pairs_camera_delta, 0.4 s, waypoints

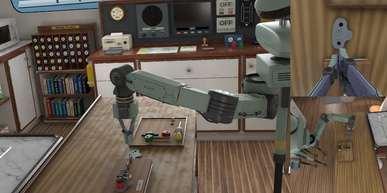R -61 158 1426, 7 94 32, 99 -2 -17, 0. Base. Camera 685, -7 -95 -31

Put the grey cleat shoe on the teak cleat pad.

position x=+19 y=+13 z=+48 rotation rx=-0.1 ry=+5.4 rz=+1.7 grip=+50 | base forward=+0 left=+0 turn_left=+0.0
